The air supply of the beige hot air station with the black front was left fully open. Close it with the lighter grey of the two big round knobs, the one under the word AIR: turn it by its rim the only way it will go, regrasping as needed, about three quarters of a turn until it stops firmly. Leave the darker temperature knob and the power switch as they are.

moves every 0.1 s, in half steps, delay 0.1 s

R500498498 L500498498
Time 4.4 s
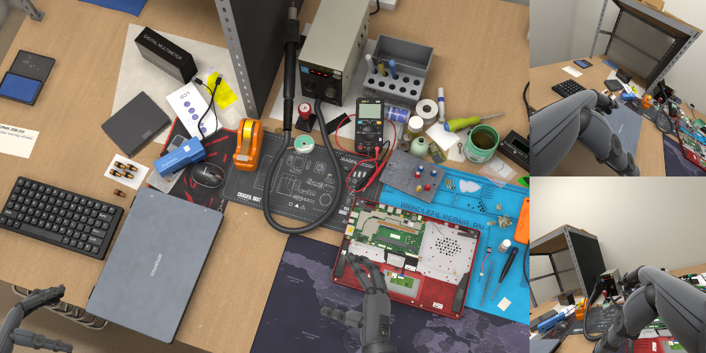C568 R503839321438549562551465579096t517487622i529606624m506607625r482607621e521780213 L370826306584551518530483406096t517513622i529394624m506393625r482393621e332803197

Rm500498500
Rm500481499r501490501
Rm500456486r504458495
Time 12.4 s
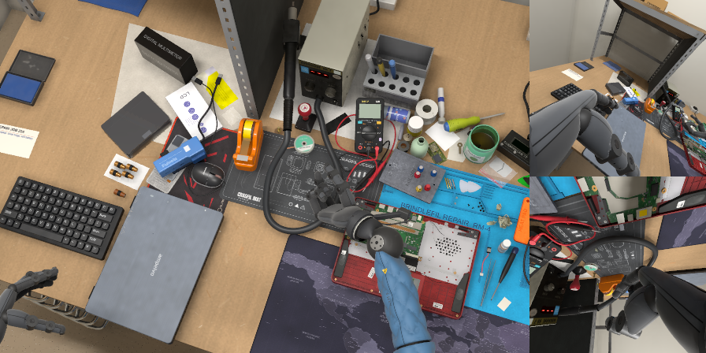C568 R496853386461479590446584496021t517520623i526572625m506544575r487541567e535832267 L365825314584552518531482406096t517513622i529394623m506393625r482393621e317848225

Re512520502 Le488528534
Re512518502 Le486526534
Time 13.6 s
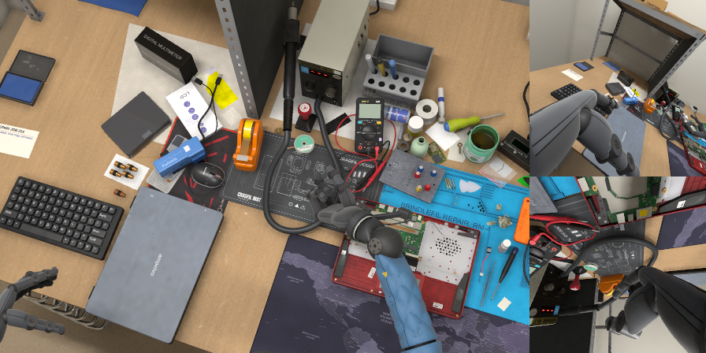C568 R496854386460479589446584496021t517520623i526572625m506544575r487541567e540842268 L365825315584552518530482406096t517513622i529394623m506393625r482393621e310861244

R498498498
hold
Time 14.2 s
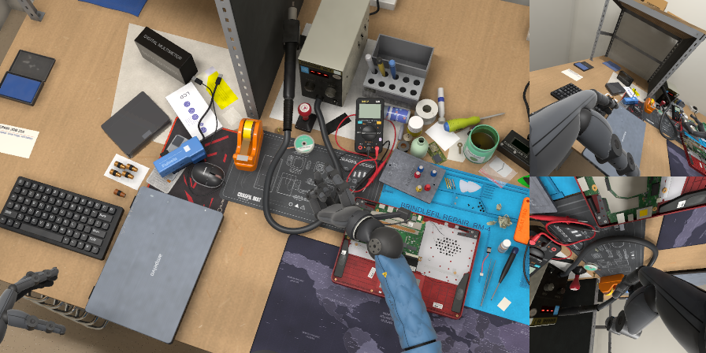C568 R496854386460479589446584496021t517520623i526572625m506544575r487541567e540843268 L365825314584552518530483406096t517513622i529394623m506393625r482393621e309861245

R502510549494494499500
R501518577494492499500
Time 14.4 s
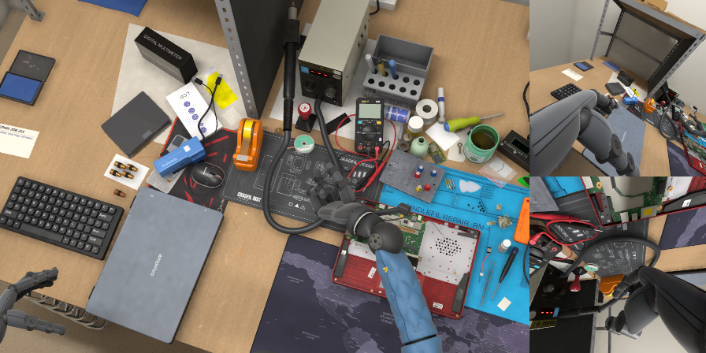C568 R496855389459481589446584493021t517520623i526572625m506544575r487541567e540843270 L365825314584552518530483406096t517513622i529394623m506393625r482393621e309862245

R502524594494492499500
R502526602498498498500
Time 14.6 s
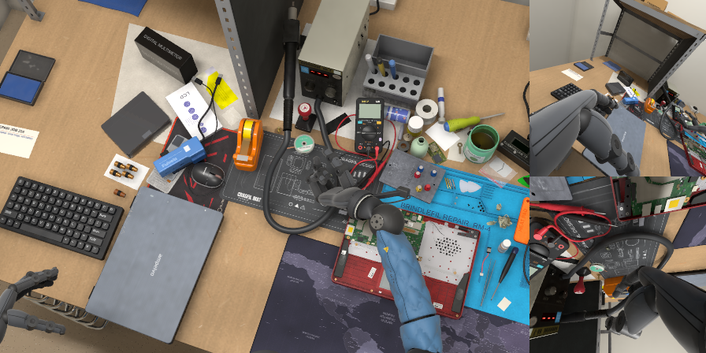C568 R495858399456483588447584490021t517520623i526572625m506544575r487541567e540842280 L365825315584552518530483406096t517513622i529394623m506393625r482393621e309862245

R501528600500504498500
R501528589502508500500
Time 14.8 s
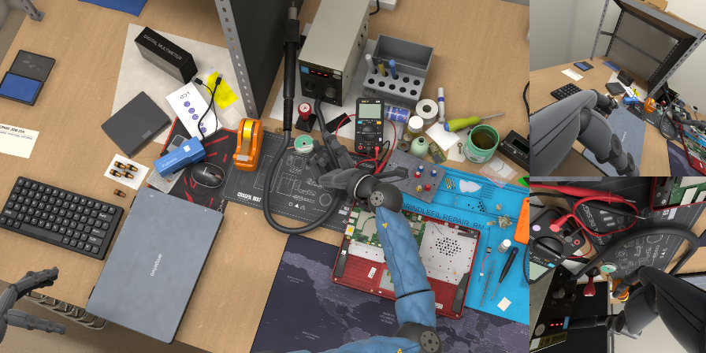C568 R495861411455483588447584489021t517520623i526572625m506544575r487541567e538842292 L365825315584552518530483406096t517513622i529394623m506393625r482393621e309862245

R503526578502510500500
R498520557502508498500
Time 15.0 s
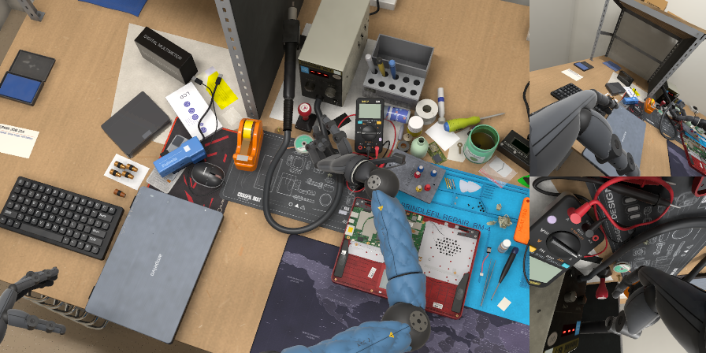C568 R496864421458482589446584492021t517520623i526572625m506544575r487541567e533843301 L365825315584552518530483406096t517513622i529394623m506393625r482393621e309862245

R496512534502506498500
R497508516500506500500
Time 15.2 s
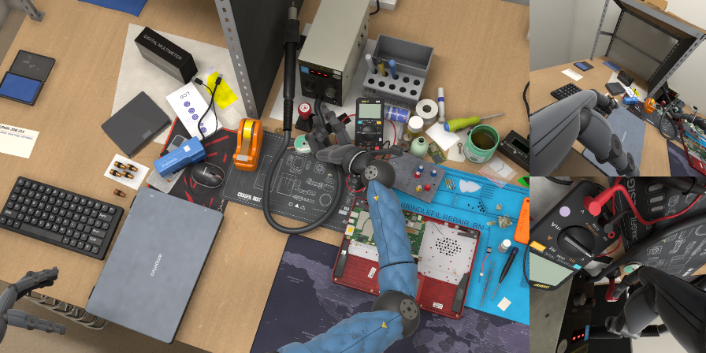C568 R495866427460481590447584494021t517520623i526572625m506544575r487541567e529844307 L365825315584552518530482406096t517513622i529394623m506393625r482393621e309862245

R499502506500504500500
hold
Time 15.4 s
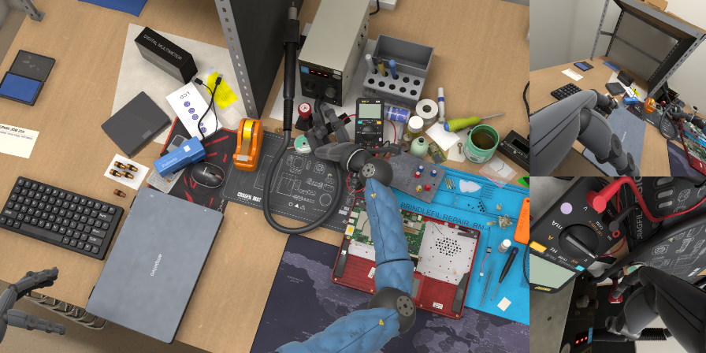C568 R495867428462481591447584495021t517520623i526572625m506544575r487541567e527845309 L365825315584552518530483406096t517513622i529394623m506393625r482393621e309862245

R500498498
hold
R498496498
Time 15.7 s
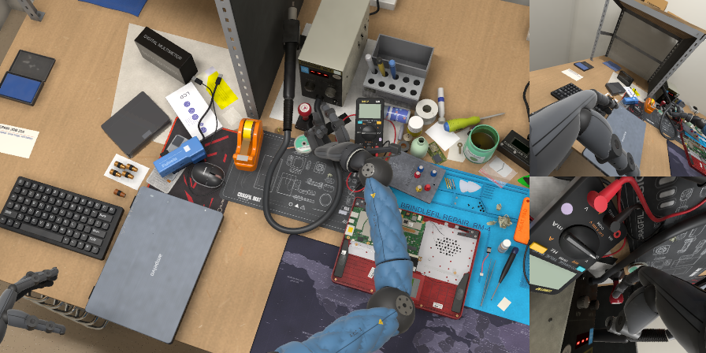C568 R496868429462481591447584495021t517520623i526572625m506544575r487541567e527845309 L365825315584552518530482406096t517513622i529394623m506393625r482393621e309862245

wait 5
R498494498
hold
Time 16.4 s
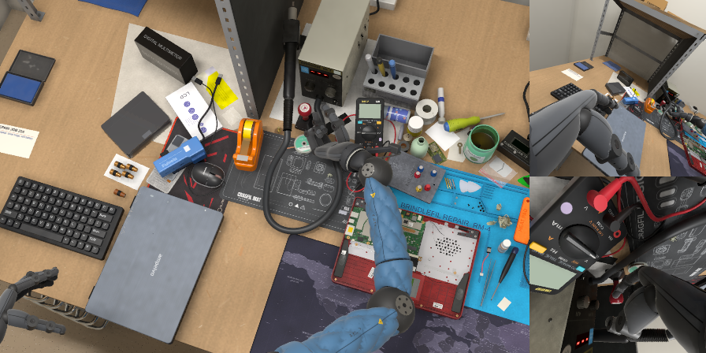C568 R495868429462481591447584495021t517520623i526572625m506544575r487541567e527845309 L365825315584552518530482406096t517513622i529394623m506393625r482393621e309862245

hold
R500496498
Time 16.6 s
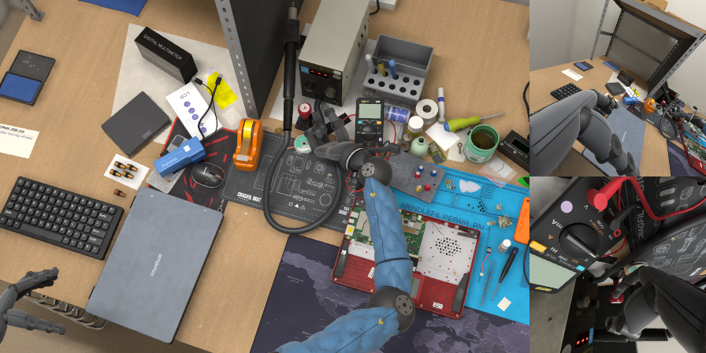C568 R495867429462481591447584495021t517520623i526572625m506544575r487541567e527845309 L365825315584552518530482406096t517513622i529394623m506393625r482393621e309862245

hold
R500496500
R509500516
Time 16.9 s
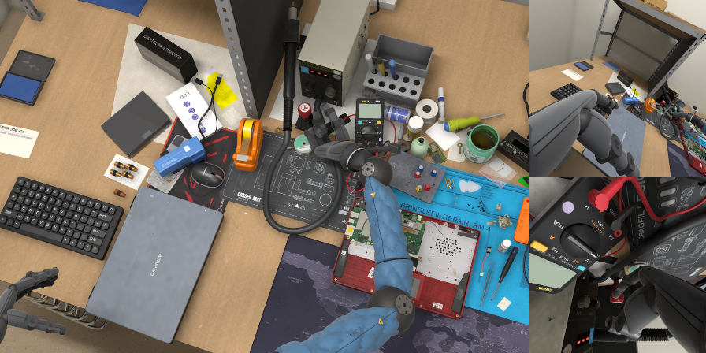C568 R496867429462481591447584495021t517520623i526572625m506544575r487541567e527845309 L365825315584552518530482406096t517513622i529394623m506393625r482393621e309862245

R519506532502500498500t500502500i500498500
R520508538t501505499i500496499
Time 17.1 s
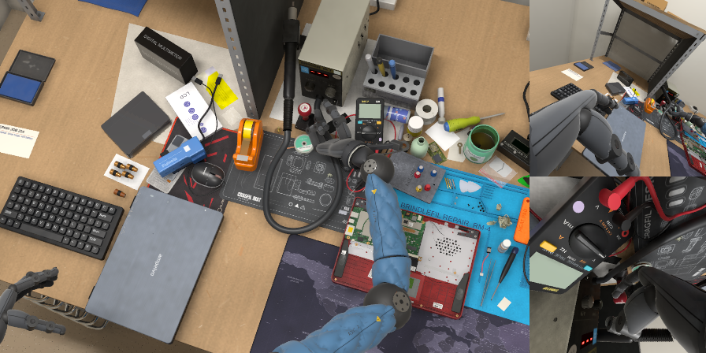C568 R497868432462481591447584495021t517520623i526572625m506544575r487541567e526845311 L365825314584552518530483406096t517513622i529394623m506393625r482393621e309862245

R520506538t500503500i500499500
R515504529t500502500i500499500
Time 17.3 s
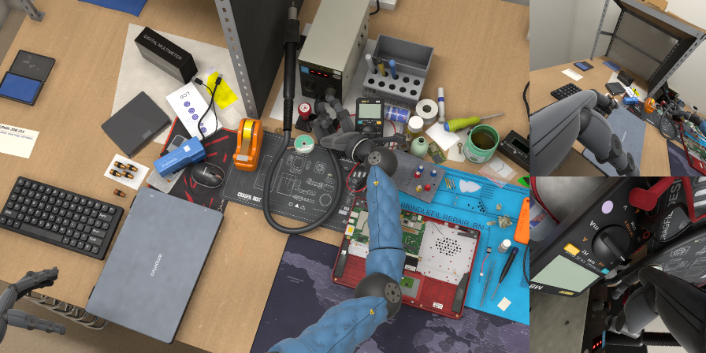C568 R499869437462480590447585496017t517523623i526569624m506544575r487541567e521846316 L365825315584552518530482406096t517513622i529394623m506393625r482393621e309862245

R511502518t500507499i499494499m500500498r500500498
R505500509t500503500i500497500m500500501r500499500
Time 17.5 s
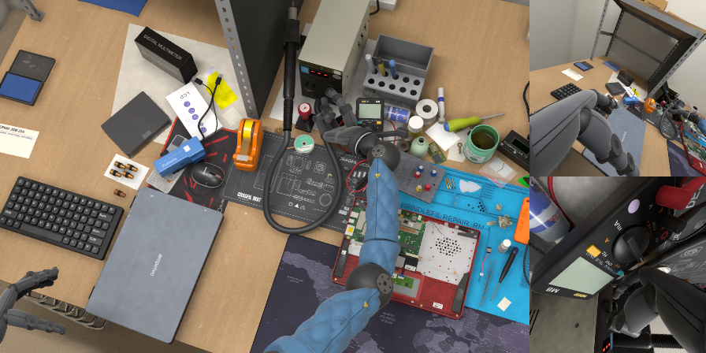C568 R501870440462480590447585496016t517524623i526570624m506544575r487541567e517845321 L365825315584552518530482406096t517513622i529394623m506393625r482393621e309862245

R502496502t500503501i499493501m500500501
R500496498499502496500t500497501i500499501m500500501r500500501
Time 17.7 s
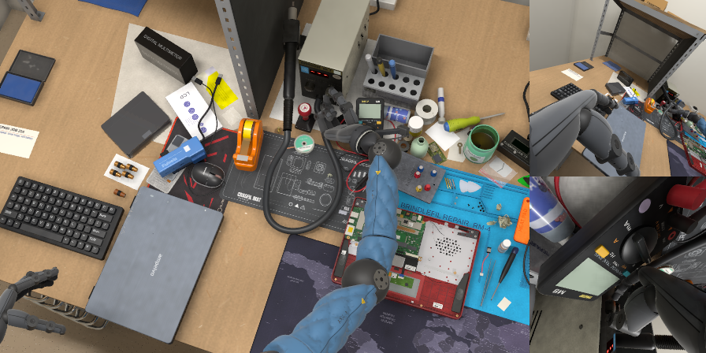C568 R501870441462480590447585496011t517527623i525566624m506544575r487540566e516844323 L365825315584552518530483406096t517513622i529394623m506393625r482393621e309862245

R501494496497502491500i500496500
R499494496490504478500t500506498i499494498m500500499
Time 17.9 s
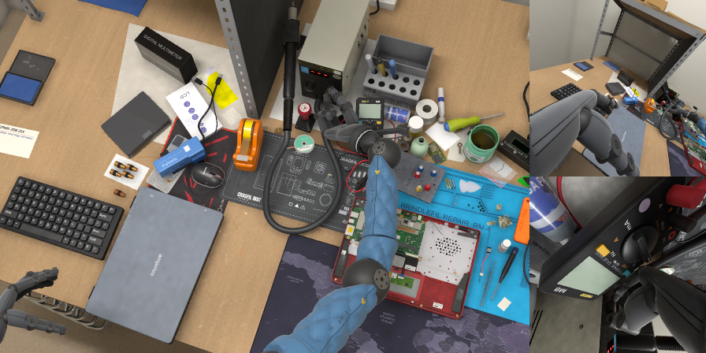C568 R501870441462482591449586496011t517526624i525564625m506544575r487540567e516844323 L365825315584552518530483406096t517513622i529394623m506393625r482393621e309862245

R498492498483504458500t501516496i499486495m500500497r500500497
R496488497476502439500t502523493i498481492
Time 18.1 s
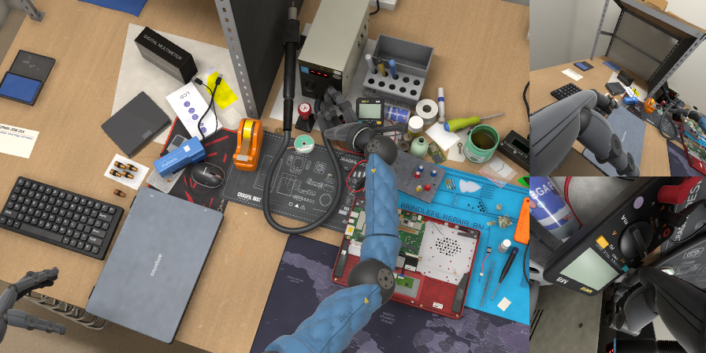C568 R501871441462491592459591492009t517527623i525562624m506544575r487540567e518842322 L365825315584552518530482406096t517513622i529394623m506393625r482393621e309862245

R495488495472502426500t502522493i498480492m500500497r500500497
R495490495468498417500m500500497r500500497
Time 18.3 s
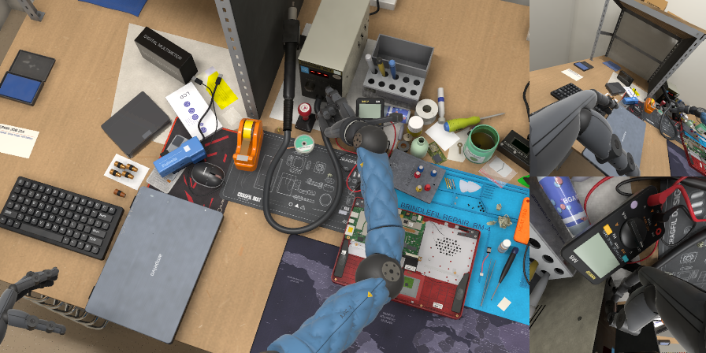C568 R501870441462509592483597484007t516529623i525561624m506544572r487540564e522835323 L365825315584552518530483406096t517513622i529394623m506393625r482393621e309862245

R494488497465494409500m500500497r500500497
R494488499460490404500m500500497r500500497
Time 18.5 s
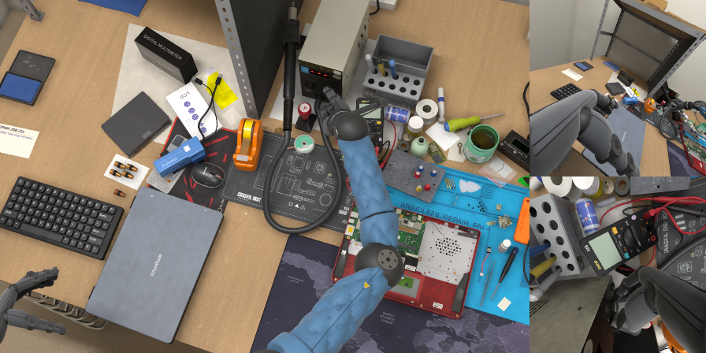C568 R501871441468531589516595473007t516529623i525560624m506544571r487540562e521829327 L365825315584552518530482406096t517513622i529394623m506393625r482393621e309862245

R494488501456486405500t503522493m500500497r500500497
R492486501454486413500
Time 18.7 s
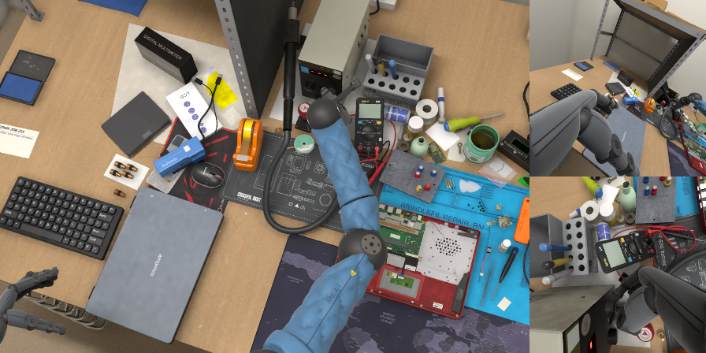C568 R502871441480554582550577461007t516528623i525560624m506544569r487540561e514826334 L365825315584552518530482406096t517513622i529394623m506393625r482393621e309862245

R492488501458486428500t504521493i499483493m500500497r500501498
R492490501467490447500t501510497i499492497m500500499r500500499
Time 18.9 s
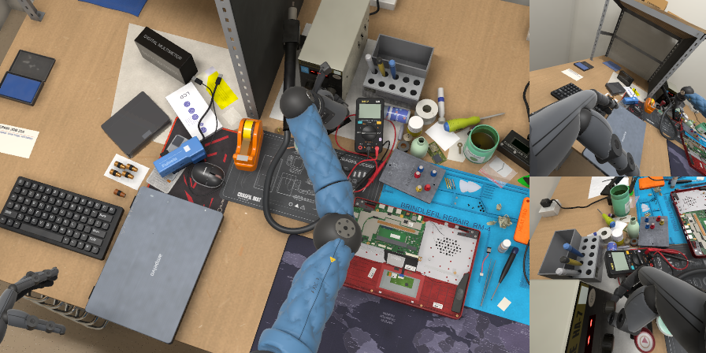C568 R502870441496570571573551454007t516528623i525560624m506544567r487540559e503824341 L365826315584552518530482406096t517513622i529394623m506393625r482393621e309862245

R492490499477494468500t499500500i500499500m500500501r500500501
R494492497489496484500t500499500i500501500m500500502
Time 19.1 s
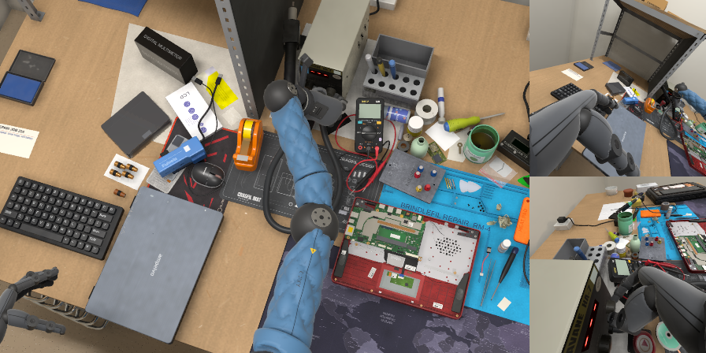C568 R502870441507577563582532452008t516528623i525561624m506544566r487541558e492821346 L365825315584552518530482406096t517513622i529394623m506393625r482393621e309862245

Rt500498500i500501500
R497496491503500505500t500498500i500501500
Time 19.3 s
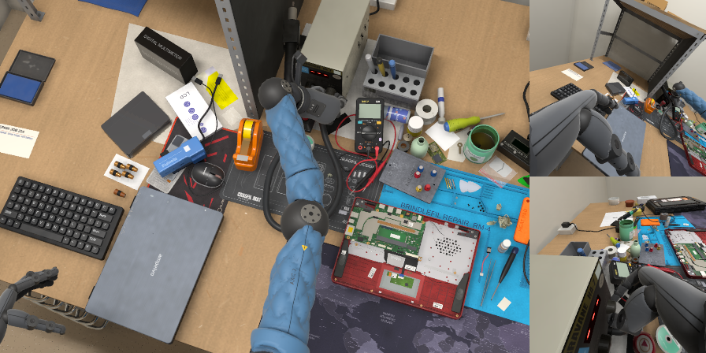C568 R502870441510579561584527452010t515527623i525563625m506544568r487541560e487820347 L365825315584552518530483406096t517513622i529394623m506393625r482393621e309862245

R496496489508502512500t500497500i500502500
R500502490521506532500t501495500i501507500m500500503r500500503
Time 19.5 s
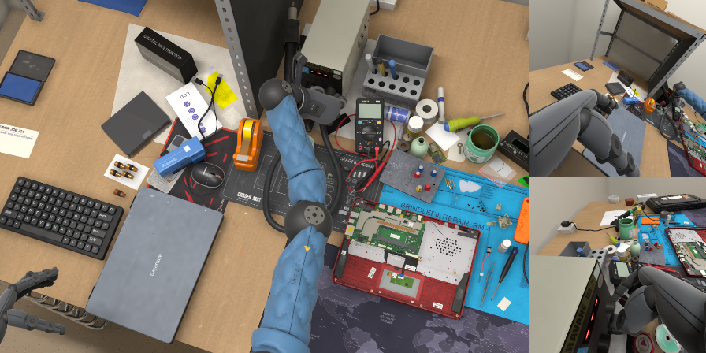C568 R502870441508578562583530452011t516526623i525564625m506544568r487541560e489821347 L365825315584552518530483406096t517513622i529394623m506393625r482393621e309862245

R503506492536510559500i501508500m500500505r500500505
R506506491545514579500m500500505r500500505e612516440
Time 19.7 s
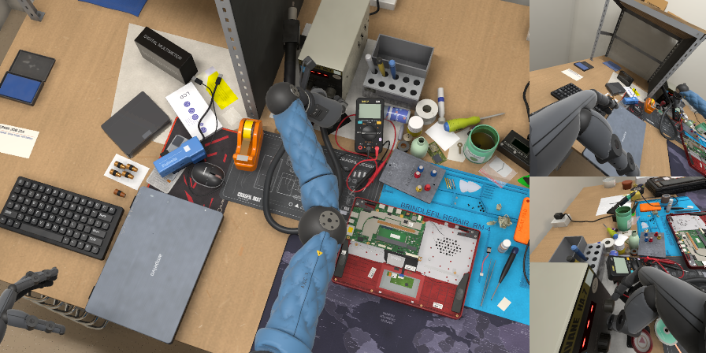C568 R501870441498572570575547454016t516523623i525568625m506544570r487540561e496822345 L365825315584551518530482406096t517513622i529394623m506393625r482393621e309862245

R504504490547516591500i500502500m500500504r500500504
R501502492543512593500
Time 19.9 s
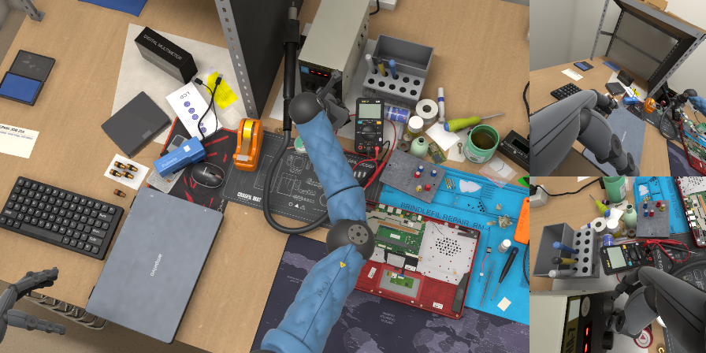C568 R501871440482555581552575460020t517522623i526572625m506544573r487540565e509824338 L365825314584552518530482406096t517513622i529394623m506393625r482393621e309862245

R501498496535508587500
R501498496530504582500t500502500i500498500r500500501
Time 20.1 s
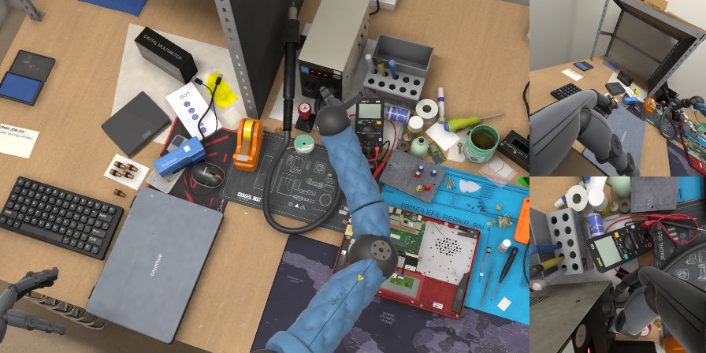C568 R501871440470535589521593471020t517521623i526571625m506544574r487540566e519825331 L365825314584552518530483406096t517513622i529394623m506393625r482393621e309862245

R503500496529502576500t501506499i500495499r500499500
R504502499528500570500t500502500i500498500r500500501
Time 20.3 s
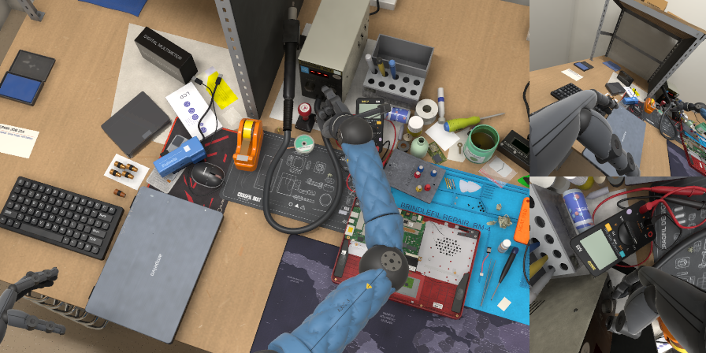C568 R500870440463515592491598480018t517522623i526570625m506544575r487540567e524827326 L365825315584552518530483406096t517513622i529394623m506393625r482393621e309862245

R506504499524498561500t500501500i500498500r500501500
R506502499520496546500t500507499i499493499m500500498r500501498
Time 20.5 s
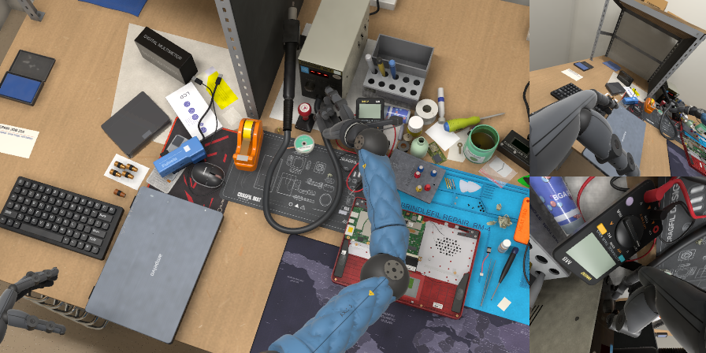C568 R501870441462497592466593489015t517525623i525568624m506544575r487540567e524833323 L365825315584552518530482406096t517513622i529394623m506393625r482393621e309862245

R502500498515496531500t500503500i500497500m500500501r500499500
R498500498507498516500t500503501i500497501m500500501r500499501
